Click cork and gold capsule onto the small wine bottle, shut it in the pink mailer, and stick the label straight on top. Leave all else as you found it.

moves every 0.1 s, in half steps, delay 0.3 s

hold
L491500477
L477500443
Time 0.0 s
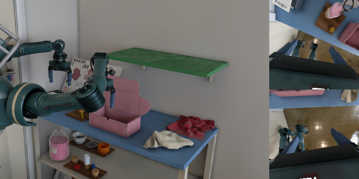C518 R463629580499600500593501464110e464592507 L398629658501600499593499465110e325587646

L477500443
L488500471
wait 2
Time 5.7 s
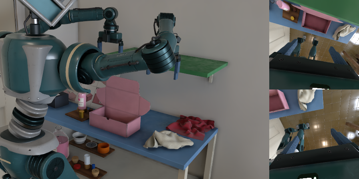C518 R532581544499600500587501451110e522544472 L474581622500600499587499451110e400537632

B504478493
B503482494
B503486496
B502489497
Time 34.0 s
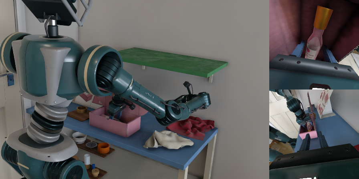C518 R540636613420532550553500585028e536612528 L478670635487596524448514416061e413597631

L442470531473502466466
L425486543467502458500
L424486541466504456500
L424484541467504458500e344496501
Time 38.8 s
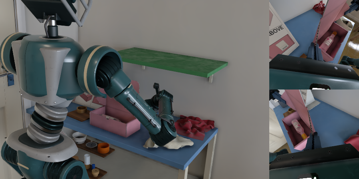C518 R515647621466560573591500542003e530623506 L450646665580560503503500400003e342591632

R485504495483534496500 L503506481494466518500e507520497
R481504497483544496500 L507506480494456518500e516538496
R478504499484550498500 L508506479494450516500e526540500
R476504499489554500500 L512506477496446510500
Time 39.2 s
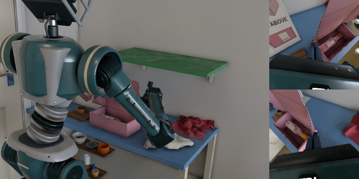C518 R512648619485569571598500520003e527626507 L450646662570569520527500404003e341589632

R474506500496554500500 L515508479500446504500
R472510501503554497500 L515510479504446498500
R474514500511550495500 L513512479509452492500
R478516499518542492500 L512516482514458487500
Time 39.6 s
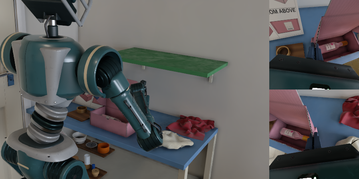C518 R506648619517573567597499476003e515634514 L452647656551573546566501425003e348599632

R481520495524534490500 L508518483519466483500e533554475
R484522494528526488500 L504520483524474479500e518550471
R488524492531516487500 L498522486527482478500e505546465
R492526491530508483500 L495524489530492479500e496538465
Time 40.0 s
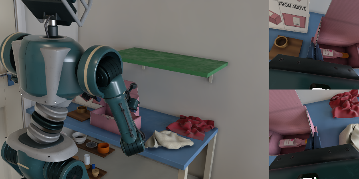C518 R502650619540562568587500450003e500641513 L454649652543562566584500445003e357612628

R493526490527500482500 L494524492530498483500e489526470
R496526491526494480500 L493524494529504486500
R497520493520492485500 L494520496522504491500
R498512494 L495510498512502497500
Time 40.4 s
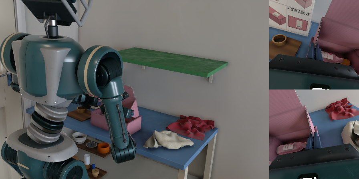C518 R500655617551538577583502444003e493643504 L454654650546538580587497451003e356620620

L498504501
hold
hold
R500504500498500501513 L499502503501500502490
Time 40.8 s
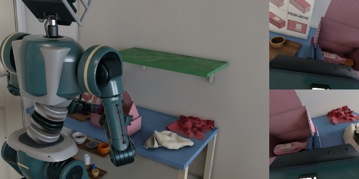C518 R500657616551527581584501446003e493643499 L453656649550527582586498449002e354621618

hold
R500502500
hold
R490494482
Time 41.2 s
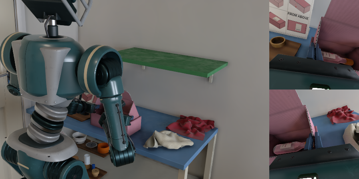C518 R500657616551528581584501446016e493643500 L453656649550527582586498448002e354621618

R467482447e497496456
R447462436496490495500
R441434458487474486500
R443414489478460479500
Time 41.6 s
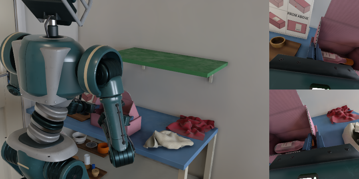C518 R497655611551528581584501446016e493642495 L453656649550527582586498448002e354621618

R450404510475454476500e563488541
R458406524475454476540e569488575
R464406537476454475540e565484603 L501502502
R469410550476454475540e562472626
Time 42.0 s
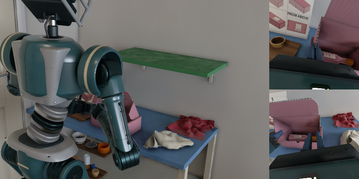C518 R483636607530536589595481475016e501640494 L453656649550527582586499448002e354621618

R477416560475454476500
R483424568474452474500
R486436575474450474500
R491456582472450475500
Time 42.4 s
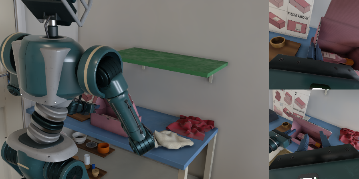C518 R478620616510546588593464509047e515634519 L453656649550527582586499448002e354621618

R495480585471448473500
R496508582472448475500
R495542576472450475500
R490562548471460484500
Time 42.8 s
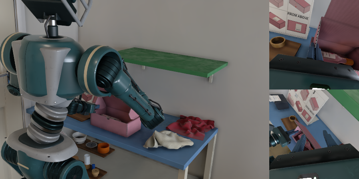C518 R476610633490564577573452549060e523618544 L453656649550527582586499449002e354621618

R481566501471478504500
R477560471475494513500
R481548471
R488544481
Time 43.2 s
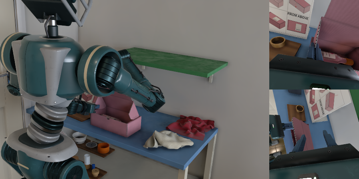C518 R472622641476580555550462578059e522610554 L453656649550527582586498448002e354621618

R493550490496500502500
R498556494493502505500
R498562496486502508500
R502562499481502510500
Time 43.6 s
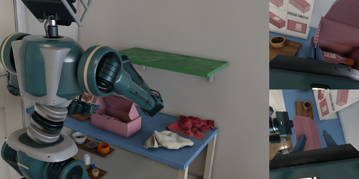C518 R470628637473581551551467579060e521614551 L453656649550527582586499449002e354622618

R505558507478500514500
R509552511479500513496
R510544513479500511500
R509530511484502509492
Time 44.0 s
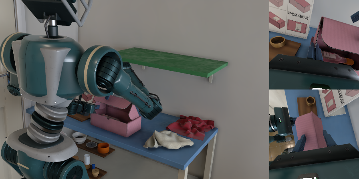C518 R470640638465585539553484583059e519616551 L453656649550527582586498448002e354622618

R508518508491502504500
R507512506498502501497 L499500498500500500512
L496500500
L490500496
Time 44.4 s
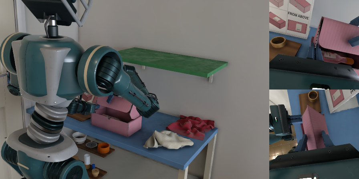C518 R471644640460586531554495584048e517615554 L453656649549528582586499449002e354621618

L484500483
R503508501501500497494 L479498470
R503508503506500493500 L468494461
R503508501508502492490 L461490464e470490491
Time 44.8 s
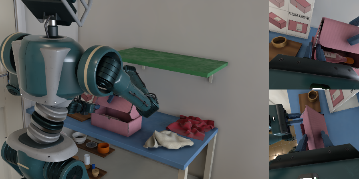C518 R472644640459586531554495584047e517615554 L451656648549528582586499449014e353621618

L458488477e466482497
R500506500500500500507 L464490491e470482500
L481494497
R502506499 L496498500
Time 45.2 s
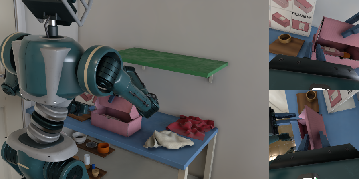C518 R472645641463586535554490583035e517616553 L442653640549528582586499449014e346619616

R503506501499500498497
hold
R502506499499502498490
R502506499
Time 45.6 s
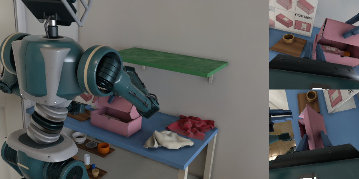C518 R472645641462586534553490584042e517616553 L441653640549528582586499449014e344618616

R499506498500500500507
hold
hold
R503504501500502500497
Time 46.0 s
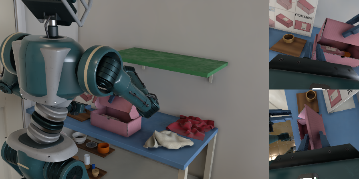C518 R472645640462586535554490584042e517616553 L441653640549528582586499449014e344618616

hold
hold
hold
R497516493516500487500
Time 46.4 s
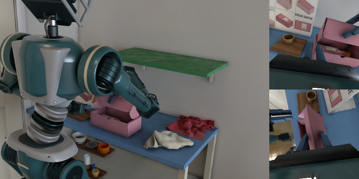C518 R472645640462586535554490584042e517616553 L441653640549528582586499449014e344618616

R493528483532502478500
R489536479537502475500
R491538480538500473500
R492540482538500473500
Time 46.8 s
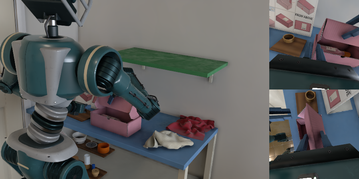C518 R471647639469584545553476581042e519619548 L441653640549528582586499449014e344618616

R493538483532500478511
R491530484496498502500
R491518484458498524511e499486529 L493502505498498496512
R492512486448500531500 L462502527491488484500
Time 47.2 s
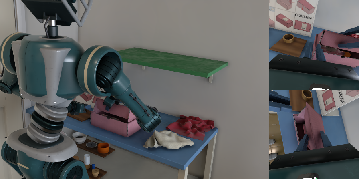C518 R468654635483572567546445570053e518627536 L441653640549528582586499449014e344618616

R491512484452500529506 L427502548481480471500
R489516483459500526500 L411502557479476466500
R489518485464500524504 L408504561478474464500e443442498
R490522487471500519500 L410504560478474464500e450440500
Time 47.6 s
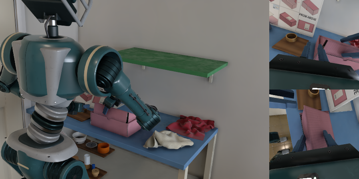C518 R467656632468584543552477582067e518623542 L433653646546528584589486456026e338614615

R494524492478500514500 L410502560478474464500e453440496
R494526492481500510500 L407504557478474464500e456440495
R497524493484500509500 L410504555478474464500e464440496
R498518494489500505500 L409504558478474464500
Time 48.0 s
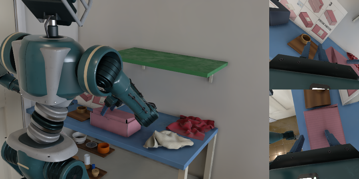C518 R465659630455586524553504585071e516622546 L410654660537531588586453481026e326601614

R498514496493500503503 L413504556479474466500
R498510496 L437504542485482476500
R500506496496500500500 L466502523491490484500e486484488
R502502495 L480502515493494490500e487504479
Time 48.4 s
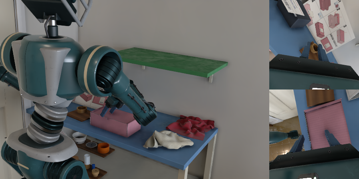C518 R465660630453586520553509584071e515622548 L393654670530535589574433502026e319588613

R503498492 L479502513494494492500e483512470
R505494496 L479502513494494492500e483516466
R504490498 L478500514494492492500e483514466
R502488499 L477500516496492491500e488514471
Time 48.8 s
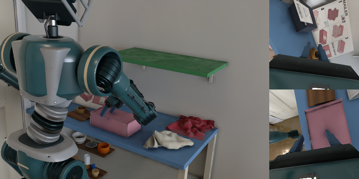C518 R466660629453586519553510584074e515622547 L386655675528537588566426511026e316587609

R509490496500500500460 L475500517496492491500e488512471
R538488488504500498460 L462500527491488484500e485518459
R569488479508500494460 L442502538485484476500e483520449
R586488472510500493460 L428502546483480470500e486518452
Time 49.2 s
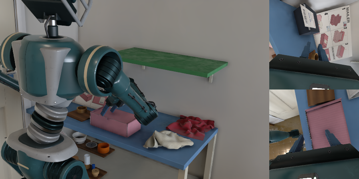C518 R467658628453586519553511584071e516621547 L382655678526539588560422517026e313590602

R600488469512500493460 L419502554482476468500e491518458
R608490467512500493460 L429502547484480472500e496518471
R611492466512500493465 L459500526490488482500e498510486
R611492466511500491500 L485498511e500504494
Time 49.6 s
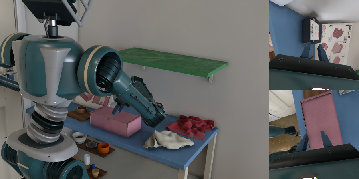C518 R488655622457587526553500585030e526620537 L365656689521545586537414536026e310594592

R610490467511500491500
R589492473510500493500 L500500500
R548496484 L500502500500500500500
L500500500
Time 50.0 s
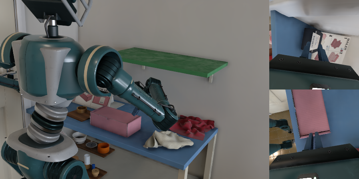C518 R509653616462586533553491584000e535616523 L361656691521547586531414540026e310596590

hold
hold
hold
hold
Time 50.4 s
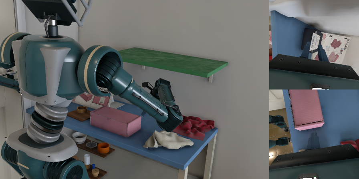C518 R515653614463586535553488584000e537614520 L361656691521547586531414540026e310596590

L502500499
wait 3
L506518515
L514532527e524546511
L520526531e526548511
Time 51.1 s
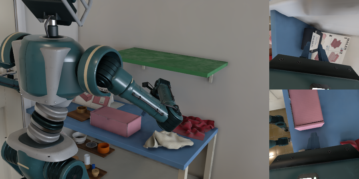C518 R515653614463586535553488584000e537614520 L361656690521547586531414540026e310596590

L519512525e523532512
L514500518e513516510
L508498509e507508506
L504498505e504506500
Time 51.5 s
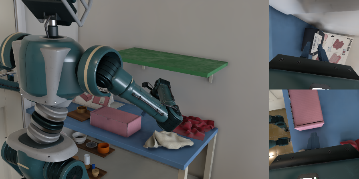C518 R515653614463586535553488584000e537614520 L364661696521547586530413540026e315604593

L502496504500500500474
hold
R500502500 L500498500
hold
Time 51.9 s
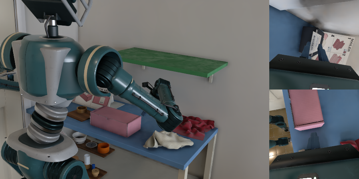C518 R515653614463586535553488584000e537614520 L366660698521547586531414540026e316605593

hold
hold
L500498500
L501482502e496496500
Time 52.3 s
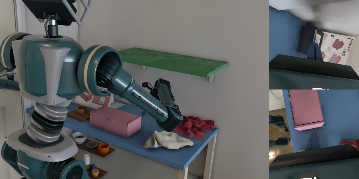C518 R515653614463586535553488584000e537614520 L366660698521547586530414540000e316605593

L502460506e491488499
L503442507e488478503
L511436500e486470504
L546454474502498499500e500502494
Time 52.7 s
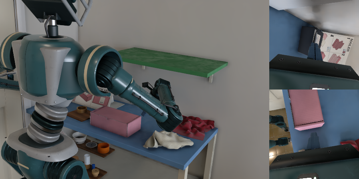C518 R515653614463586535553489584000e537615520 L366656699521547586530414540000e315604593

L583476450504498498500e517540484
L601488436505498496500e530566479
L603490435505498496500e540572481
L603494435506498498500e549574483
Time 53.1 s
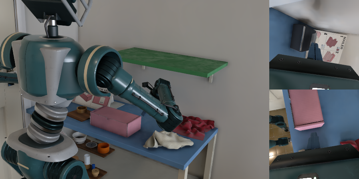C518 R515653614463586535553488584000e537614520 L373646695520547586530413540000e315604592

L603496435506498498500e560574483
L602498433505498496500e568574480
L600498434503498497500e576570479
L601500436503498497500e583566476
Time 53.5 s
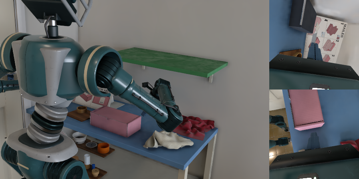C518 R515653614463586535553488584000e537615520 L395645681520543588528411537000e325620588

L601500436505498496500e589560473
L602502433e592554470
L602504433504498498500e593546467
L601504436506498498500e593536467
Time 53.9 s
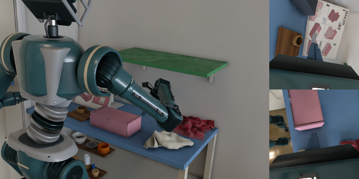C518 R515653614463586535553488584000e537614520 L420645665519540590524410535000e343635583

L601506436505498496500e592528465
L602506433e592522465
L600504434503498497500e583512486
L600506434503498497500e576502524
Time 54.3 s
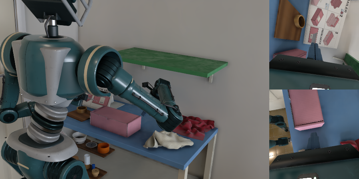C518 R515653614463586535553488584000e537614520 L439646653518537591522408533000e364643576

L601506436504498498500e580496540
L599506436504498498500e586490544
L593506439503498497500e588482543
L561504459e559486527
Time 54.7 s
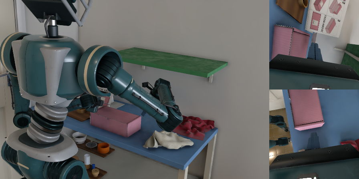C518 R515653614463586535553488584000e537614520 L461647638517534592520407531000e382644578

L525502483500500500500
L507502495
hold
hold
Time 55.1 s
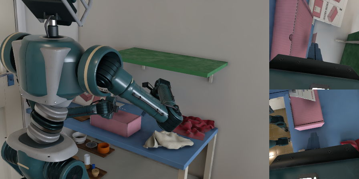C518 R515653614463586535553488584000e537615520 L478648628516532593518406529000e395642584

hold
hold
hold
L498500501
hold
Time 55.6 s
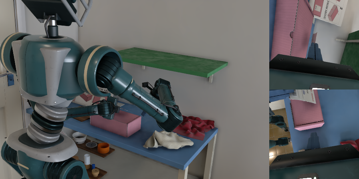C518 R515653614463586535553488584000e537615520 L478648628516532593518406529000e396642584

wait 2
R460504534498500501500 L501528493503500497500e497498508
R420506568495500504500 L502554484507500495500e495500504
R401508583493500505500 L500554489e498498505
R403506578493500503500 L500536496e500498506
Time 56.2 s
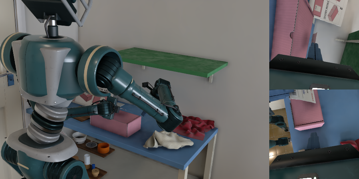C518 R514653614463586535553489584000e536615523 L478648627516532593518406529000e395642584

R406506577494500502500 L500520500
R413510572495500504500 L500512500
R443526546
R480540515
